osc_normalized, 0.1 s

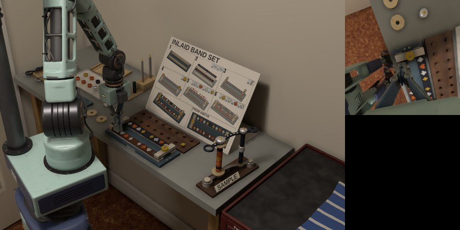R 294 215 46, 1 0 -100, 98 18 1, 0. Base. Camera -340 -1125 1093, 45 69 -56, 84 -54 0

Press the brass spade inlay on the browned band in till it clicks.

[0.010, -0.007, 0.050, 0.000, 0.000, 0.000, 0.71, 0.000, 0.000, 0.000]
